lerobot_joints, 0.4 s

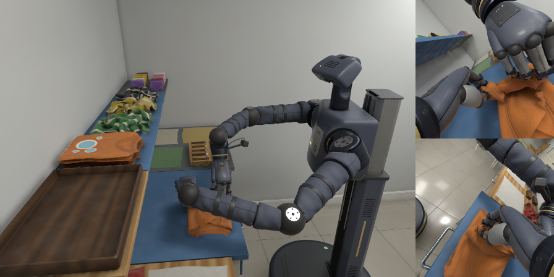R joints 89 -9 -86 60 103 -68 -34, 496 201 902, 2 -13 -99, -17 98 -13, 0, tips 17 43 123, 22 58 126, 4 56 126, -13 51 121, -28 53 109. L joints 60 42 -43 64 117 -75 -67, 627 225 905, 8 -44 -89, -24 86 -45, 1, tips 18 -42 122, 24 -59 126, 4 -58 126, -13 -51 121, -28 -52 110. Torso joints 596. Base. Camera 461 1144 1556, 10 -91 -41, -100 -9 -2
{"right_j1.pos": 89.1, "right_j2.pos": -8.9, "right_j3.pos": -85.7, "right_j4.pos": 59.7, "right_j5.pos": 103.3, "right_j6.pos": -68.4, "right_j7.pos": -34.2, "right_grip.pos": 0, "right_thumb_x.pos": 16.6, "right_thumb_y.pos": 43.4, "right_thumb_z.pos": 122.7, "right_index_x.pos": 22.4, "right_index_y.pos": 57.8, "right_index_z.pos": 125.8, "right_middle_x.pos": 4.4, "right_middle_y.pos": 56.2, "right_middle_z.pos": 125.7, "right_ring_x.pos": -12.6, "right_ring_y.pos": 50.6, "right_ring_z.pos": 121.2, "right_little_x.pos": -27.7, "right_little_y.pos": 52.6, "right_little_z.pos": 109.3, "left_j1.pos": 59.6, "left_j2.pos": 42.4, "left_j3.pos": -42.9, "left_j4.pos": 64.2, "left_j5.pos": 117.3, "left_j6.pos": -75.1, "left_j7.pos": -66.6, "left_grip.pos": 1, "left_thumb_x.pos": 17.5, "left_thumb_y.pos": -42.4, "left_thumb_z.pos": 122.1, "left_index_x.pos": 23.7, "left_index_y.pos": -58.7, "left_index_z.pos": 125.9, "left_middle_x.pos": 3.8, "left_middle_y.pos": -57.8, "left_middle_z.pos": 125.8, "left_ring_x.pos": -12.9, "left_ring_y.pos": -50.5, "left_ring_z.pos": 121.5, "left_little_x.pos": -27.6, "left_little_y.pos": -52.5, "left_little_z.pos": 109.5, "t1.pos": 595.9, "forward.pos": 0.0, "left.pos": 0.0, "turn_left.pos": 0.0}

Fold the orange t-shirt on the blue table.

{"right_j1.pos": 88.4, "right_j2.pos": -9.9, "right_j3.pos": -85.6, "right_j4.pos": 58.5, "right_j5.pos": 102.9, "right_j6.pos": -67.6, "right_j7.pos": -34.7, "right_grip.pos": 0, "right_thumb_x.pos": 18.6, "right_thumb_y.pos": 70.3, "right_thumb_z.pos": 108.7, "right_index_x.pos": 19.7, "right_index_y.pos": 39.5, "right_index_z.pos": 118.0, "right_middle_x.pos": 4.7, "right_middle_y.pos": 46.5, "right_middle_z.pos": 121.2, "right_ring_x.pos": -12.6, "right_ring_y.pos": 50.5, "right_ring_z.pos": 121.2, "right_little_x.pos": -27.6, "right_little_y.pos": 53.0, "right_little_z.pos": 109.4, "left_j1.pos": 59.0, "left_j2.pos": 42.6, "left_j3.pos": -42.3, "left_j4.pos": 63.0, "left_j5.pos": 118.0, "left_j6.pos": -75.9, "left_j7.pos": -68.1, "left_grip.pos": 1, "left_thumb_x.pos": 18.5, "left_thumb_y.pos": -67.2, "left_thumb_z.pos": 109.3, "left_index_x.pos": 20.1, "left_index_y.pos": -39.7, "left_index_z.pos": 117.8, "left_middle_x.pos": 4.3, "left_middle_y.pos": -48.3, "left_middle_z.pos": 121.0, "left_ring_x.pos": -12.9, "left_ring_y.pos": -50.9, "left_ring_z.pos": 121.5, "left_little_x.pos": -27.6, "left_little_y.pos": -52.4, "left_little_z.pos": 109.5, "t1.pos": 595.9, "forward.pos": 0.0, "left.pos": 0.0, "turn_left.pos": 0.0}
